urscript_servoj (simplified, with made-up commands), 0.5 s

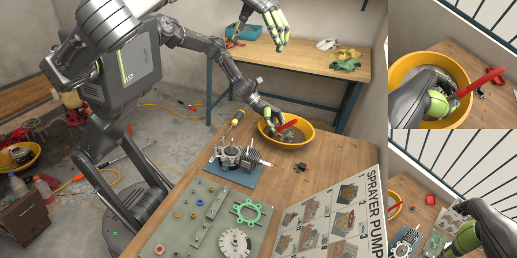R joints 121 13 -80 81 -97 97 -113, 497 6 1284, 0 0 -100, 100 0 0, 96, tips 15 -12 123, 21 106 124, 4 106 125, -13 107 122, -28 104 102. L joints 39 60 -67 104 8 -31 145, 555 231 883, 47 -72 -51, -76 -62 19, 7, tips 17 -39 124, 25 -61 125, 8 -61 124, -11 -43 56, -22 -42 51. Torso joints 449. Base. Camera 662 -599 1476, -40 69 -60, 87 49 -2
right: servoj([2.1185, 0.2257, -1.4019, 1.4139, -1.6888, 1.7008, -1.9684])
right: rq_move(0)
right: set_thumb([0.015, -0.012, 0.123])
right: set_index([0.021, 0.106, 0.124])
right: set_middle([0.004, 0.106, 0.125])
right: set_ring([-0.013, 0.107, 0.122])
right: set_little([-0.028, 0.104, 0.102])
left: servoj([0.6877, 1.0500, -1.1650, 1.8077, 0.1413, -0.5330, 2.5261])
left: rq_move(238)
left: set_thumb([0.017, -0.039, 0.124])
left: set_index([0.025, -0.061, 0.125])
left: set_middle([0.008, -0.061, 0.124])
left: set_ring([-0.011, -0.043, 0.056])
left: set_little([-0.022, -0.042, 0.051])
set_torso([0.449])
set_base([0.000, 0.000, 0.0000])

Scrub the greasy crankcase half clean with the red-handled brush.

right: servoj([2.1184, 0.2254, -1.4020, 1.4117, -1.6889, 1.7003, -1.9704])
left: servoj([1.0149, 1.0118, -1.3477, 1.8006, 0.4863, -0.8720, 2.0826])
left: rq_move(255)
left: set_thumb([0.020, -0.075, 0.103])
left: set_index([0.020, -0.041, 0.116])
left: set_middle([0.005, -0.046, 0.117])
left: set_little([-0.021, -0.042, 0.051])
set_base([0.000, 0.000, -0.0001])
